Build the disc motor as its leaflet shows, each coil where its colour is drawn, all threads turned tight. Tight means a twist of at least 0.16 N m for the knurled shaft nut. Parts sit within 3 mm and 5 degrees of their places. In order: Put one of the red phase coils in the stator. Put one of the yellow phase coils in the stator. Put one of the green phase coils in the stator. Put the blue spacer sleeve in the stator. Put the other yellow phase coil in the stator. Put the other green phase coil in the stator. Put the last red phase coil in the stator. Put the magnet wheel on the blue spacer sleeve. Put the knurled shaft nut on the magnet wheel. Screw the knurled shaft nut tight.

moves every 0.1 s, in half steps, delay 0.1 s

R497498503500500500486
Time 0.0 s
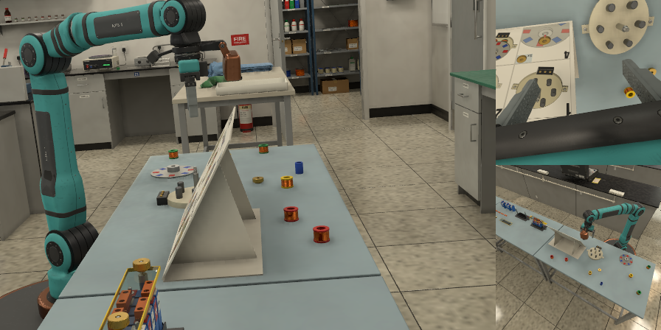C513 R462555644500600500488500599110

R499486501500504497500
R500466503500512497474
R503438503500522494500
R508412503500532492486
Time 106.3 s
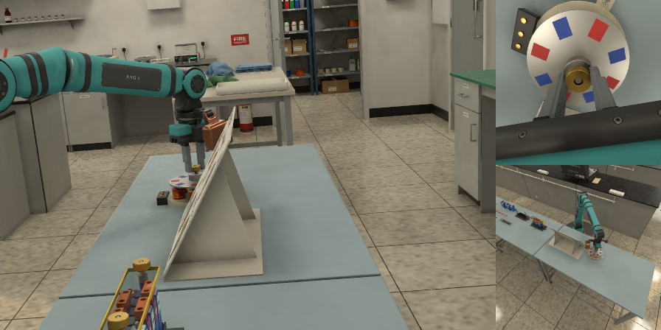C513 R457598673500600500578500563040

R499498499500500500500
R499496499500494500500
R499496499500464500500
R499496499500428500500
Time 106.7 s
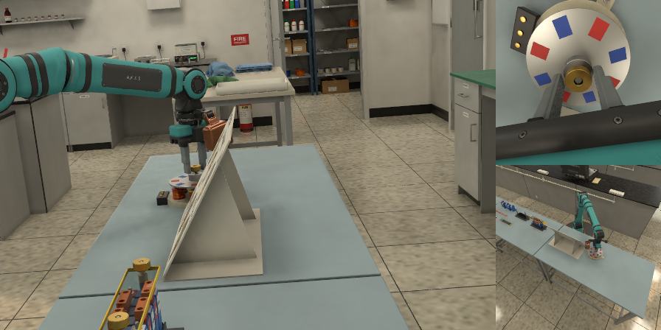C513 R457598673500600500575500567039

R499496499500394500500
R499498499500374500500
R499496499500364500500
R499496499500360500500
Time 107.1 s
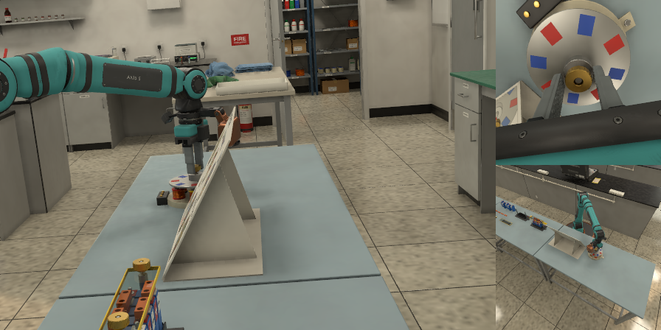C513 R457598673500600500519500598039

R497496497500358500500
R497496497501358499500
R497496497503358500500
R499496499501358501500
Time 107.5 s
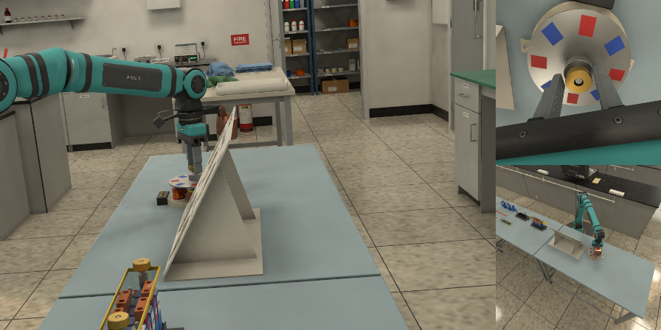C513 R457598673500600500442500581039

R499496499500358500500
R499498499500358500500
R499496499500358500500
R500496497500358500500
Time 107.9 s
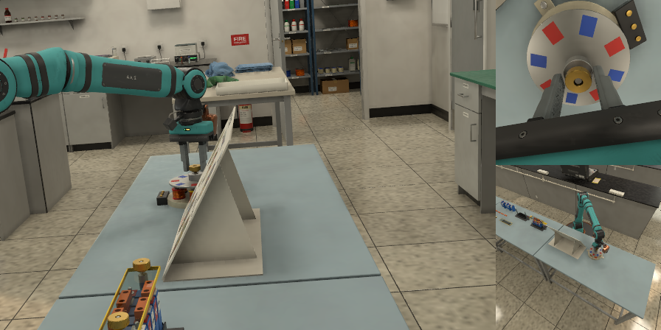C513 R457598674500600500401500514039

R500496497500360500500
R499496499500360500500
R499496499500360500500
R499496499500358500500
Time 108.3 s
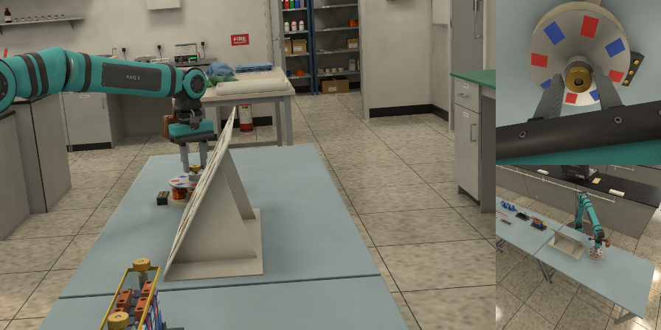C513 R457598674501600500421500438039

R499498499499358501500
R497496497499358501500
R499496499499358501500
R499496499500364500500
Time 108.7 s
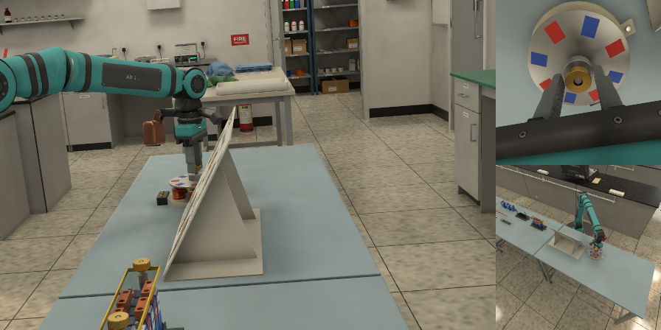C513 R457598674500600500490500400039

R499496499500388500500
R497498497500418500500
R497496497500454500500
hold
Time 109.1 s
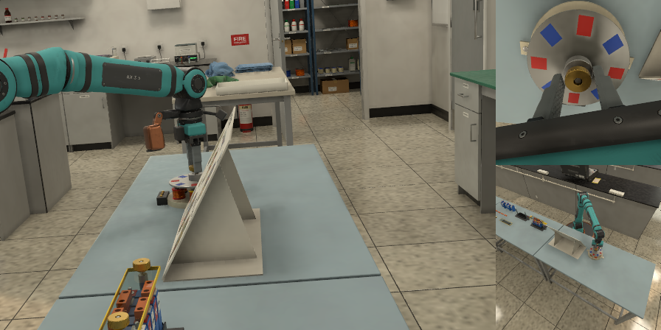C513 R457598673500600500543500410039

R499496499500494500500
R499498499500498500461
R499498499500500500500
hold
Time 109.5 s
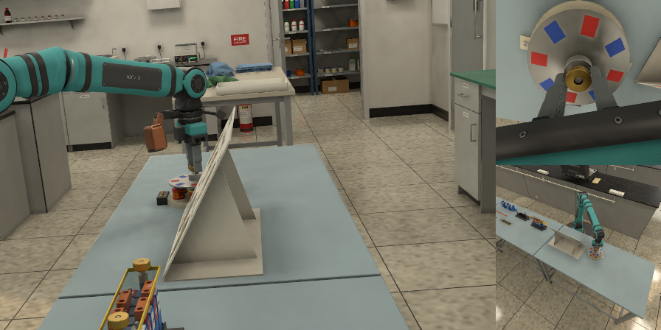C513 R457598674500600500546500411031

hold
R500498497500506500500
R500498497500536500500
R500498497500570500500
R500498497500604500500
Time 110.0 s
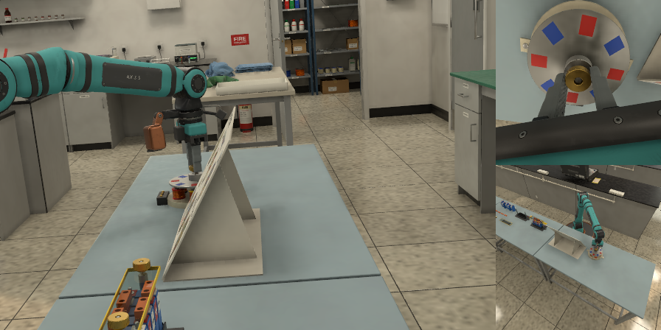C513 R457598674500600500531500405031

R500498497500624500500
R500498497500636500500
R500498497500640500500
R500498497500640500500
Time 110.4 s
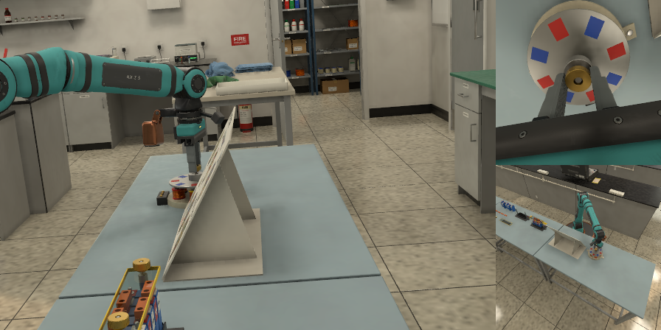C513 R457598674500600500460500408031

R500498497500640500500
R500498497500640500500
R500498497500640500500
R499498496500640500500
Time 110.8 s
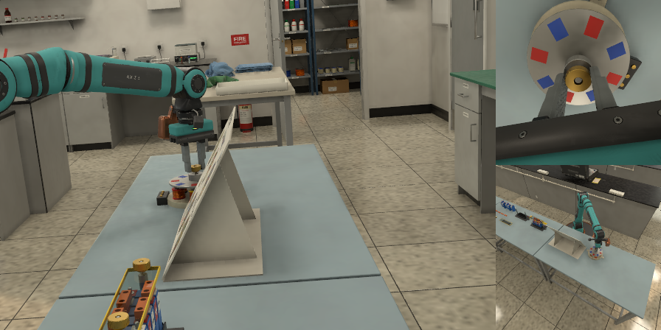C513 R457598674500600500407500464031

R499498496500640500500
R499498496500640500500
R499498496500640500500
R499498496500640500500
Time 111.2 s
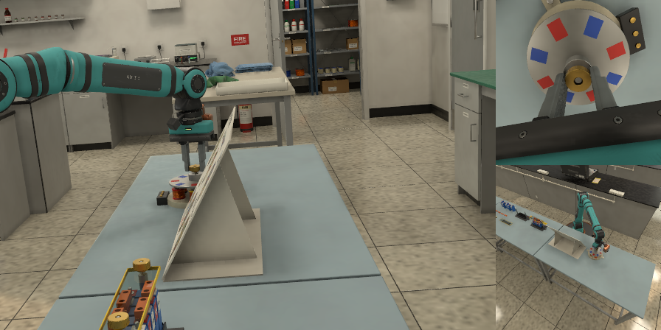C513 R457598674500600500409500541031

R499498496500640500500
R499498496500640500500
R499498496500640500500
R499498496500640500500
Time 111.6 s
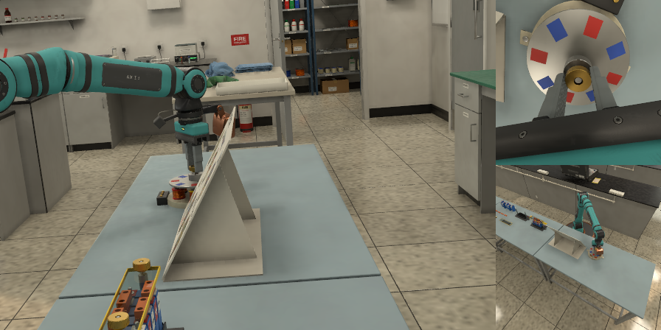C513 R457598674500600500465500594031

R499498496500640500500
R497498497500640500500
R497498497500636500500
R499498499500622500500
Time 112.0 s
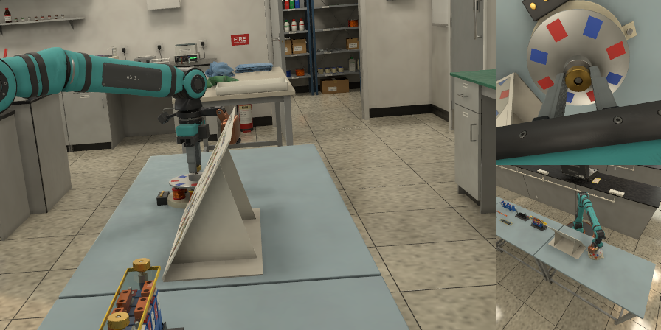C513 R457598674500600500541500591031

R500498497500600500500
R500498497500566500500
hold
hold
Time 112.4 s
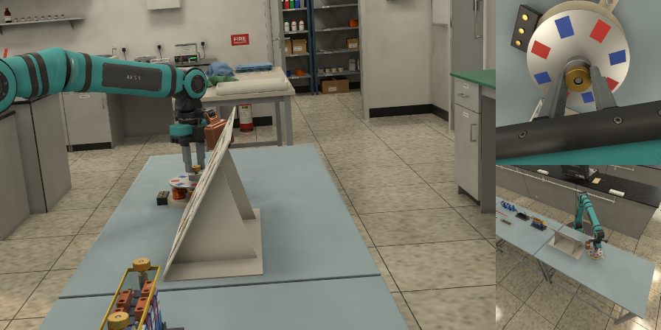C513 R457598674500600500577500564031

hold
hold
R499498499500500500510
R499498499500500500508
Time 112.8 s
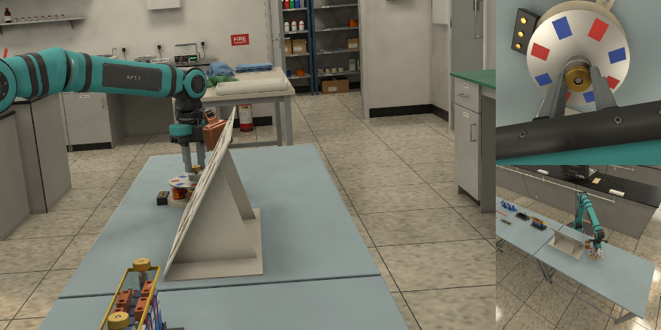C513 R457598674500600500578500563039

hold
R497496497
R497496497500494500500
R497496497500464500500
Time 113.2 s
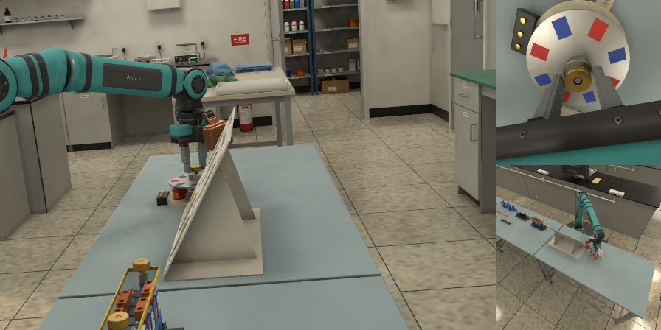C513 R457598674500600500578500563039

R499496499500428500500
R499496499501392499500
R499496499501372499500
R497498497500362500500
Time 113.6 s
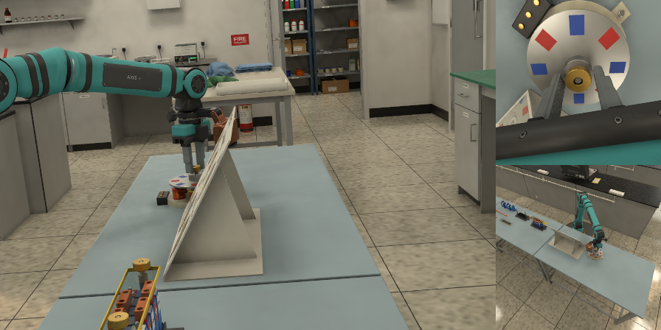C513 R457598674500600500537500593039

R497498497500360500500
R499498499500360500500
R500496497501360501500
R500496497501358501500
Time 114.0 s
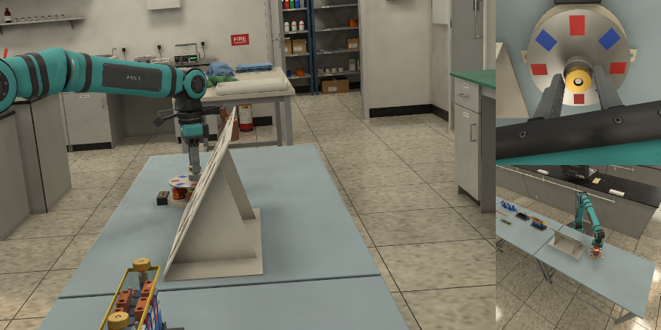C513 R457598674500600499460500592039

R500496497500358500500
R499496499501358499500
R497496497501358499500
R497498497501358501500
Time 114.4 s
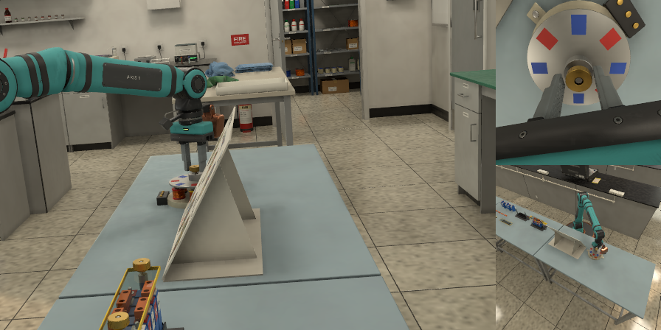C513 R457598674500600500406500534039

R499498499500358500500
R499498499500358500500
R499496499500358500500
R497496497500360500500
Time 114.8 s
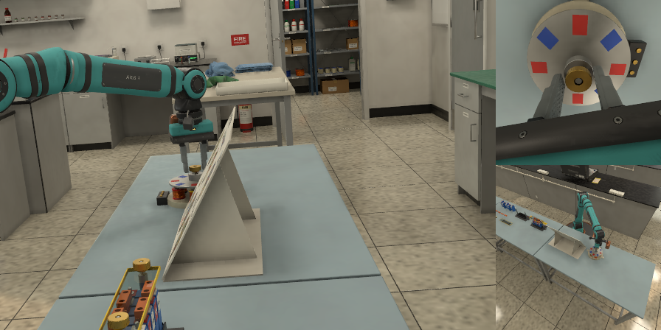C513 R457598674501600500411501455039

R499496499499360501500
R499498499499360501500
R499498499499358501500
R499498499500358500500
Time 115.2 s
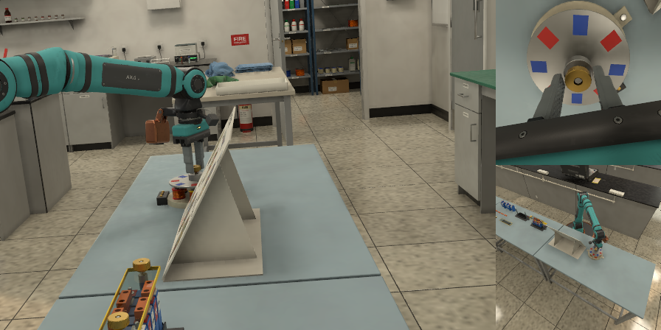C513 R457598674500600500470500404039

R499496499500362500500
R499496499500388500500
R499496499500418500500
R499498499500454500500
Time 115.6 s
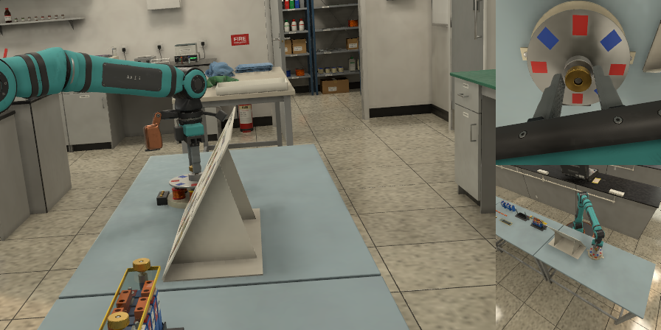C513 R457598674500600500537500407039

hold
hold
R499496496500500500461
hold
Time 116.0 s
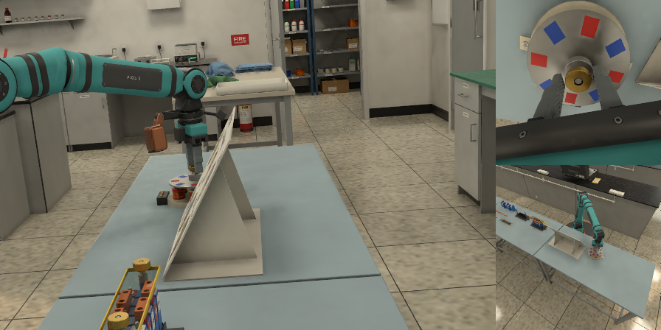C513 R457598674500600500546500411031

hold
hold
R497496497500506500500
R497496497500536500500
R497496497500570500500
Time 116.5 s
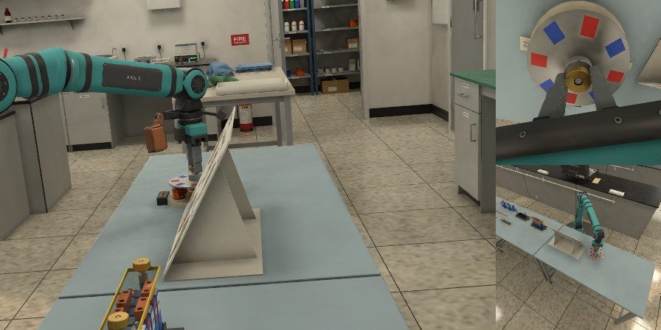C513 R457598674500600500542500409031

R497496497500604500500
R497496497500624500500
R499496496500636500500
R499496496500640500500
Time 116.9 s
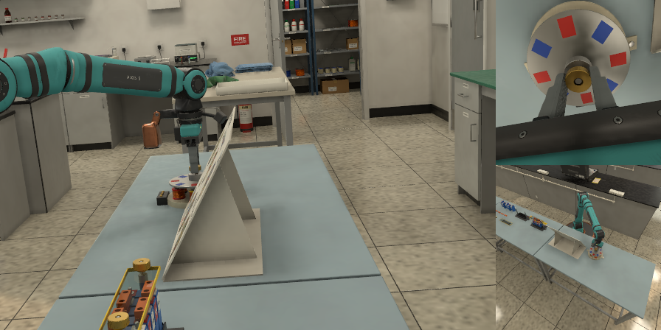C513 R457598674500600500480500402031

R499496496500640500500
R497496497500640500500
R499496499500640500500
R499496499500640500500
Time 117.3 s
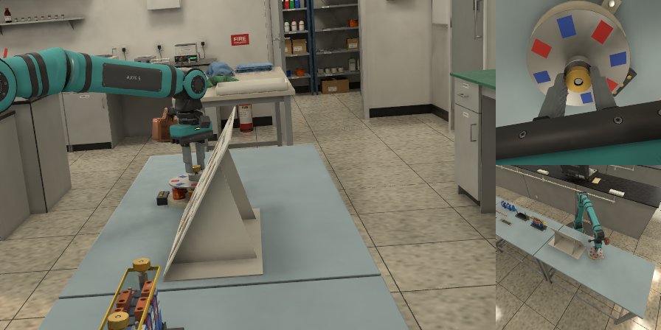C513 R457598674500600500416500446031

R499496499500640500500
R499496499500638500500
R499496499500638500500
R500496497500638500500
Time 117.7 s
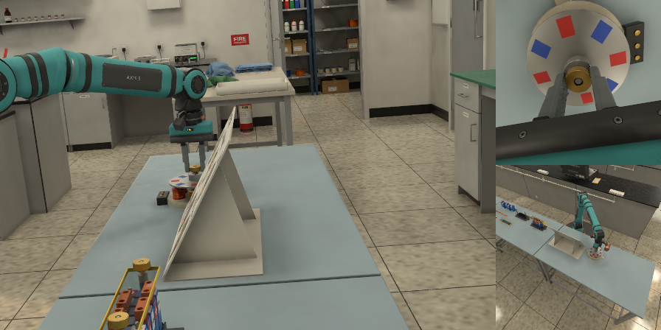C513 R457598674500600500402500522031

R500496497500640500500
R500496497500640500500
R500496497500638500500
R499496499500638500500
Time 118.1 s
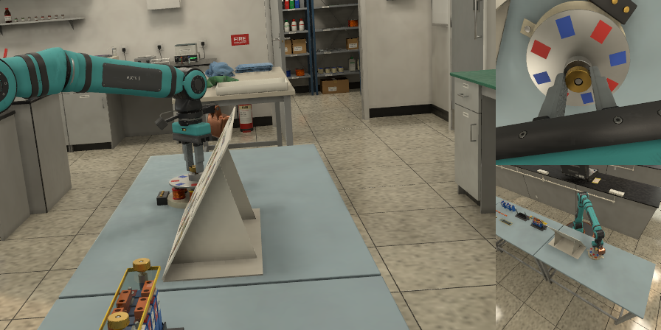C513 R457598674500600500447500585031

R499496499500638500500
R500496497500638500500
R500496497500638500500
R500496497500636500500
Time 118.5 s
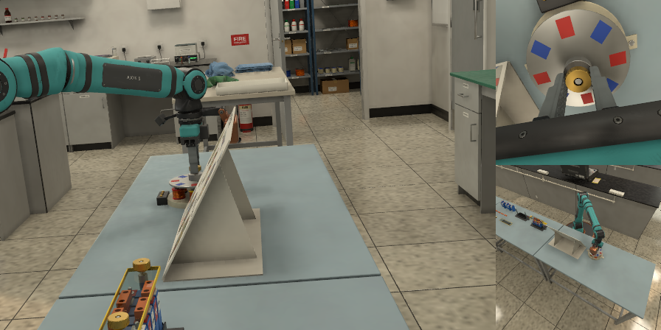C513 R457599674500600500523500597031

R500496497500622500500
R500496497500600500500
R500496497500564500500
hold
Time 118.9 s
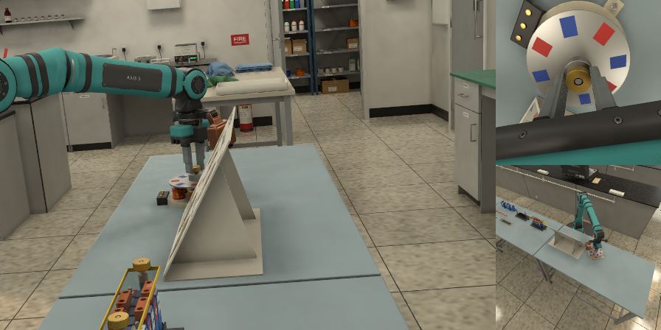C513 R457599674500600500574500567031

R500496497500512500500
hold
hold
hold
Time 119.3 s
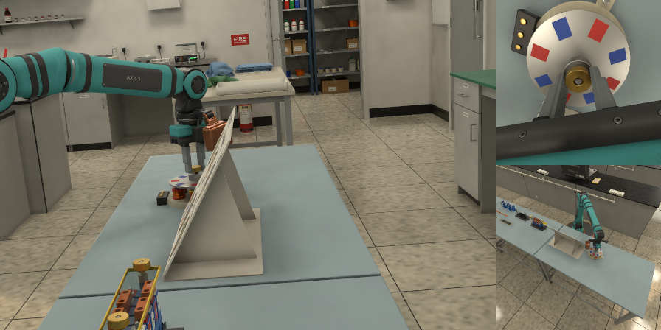C513 R457599674500600500578500562031

R500496497499498499510
R500496497499498499508
hold
hold
R497498497500480500500
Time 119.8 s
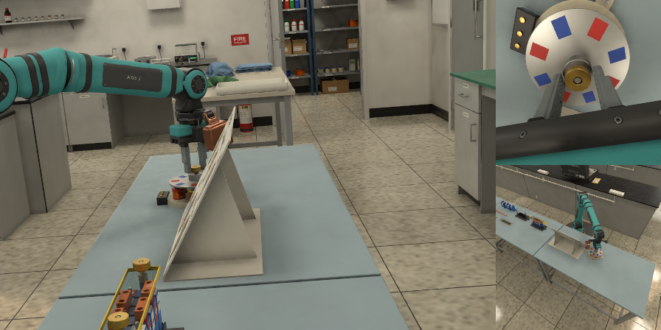C513 R457598674500600500578500563039

R497498497500446500500
R497496497500410500500
R499496499500382500500
R499496499501368501500
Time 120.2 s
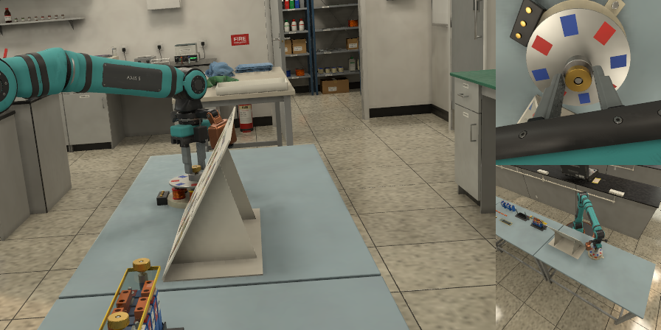C513 R457598673500600499554500584039

R499498499501360501500
R497498497501358501500
R497496497501358499500
R497496497501358499500
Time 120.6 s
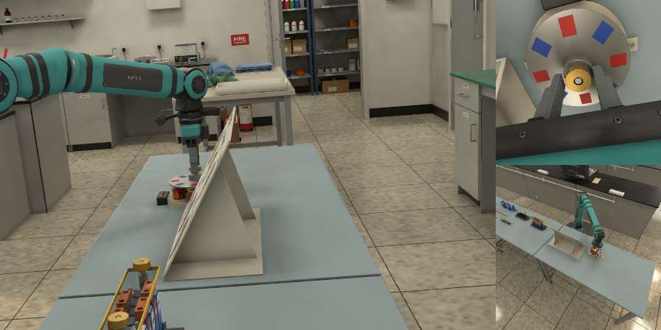C513 R457599674499600499478500598039

R499496499501358499500
R499498499500358500500
R499498499500360500500
R500496497500360500500
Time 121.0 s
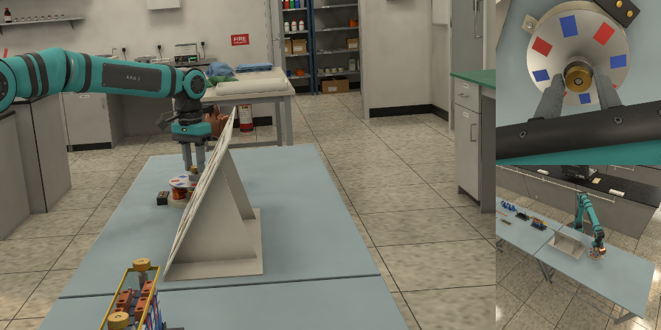C513 R457599674500600500414500552039

R500496497501358501500
R500496497501358501500
R499498499500358500500
R499498499500358500500
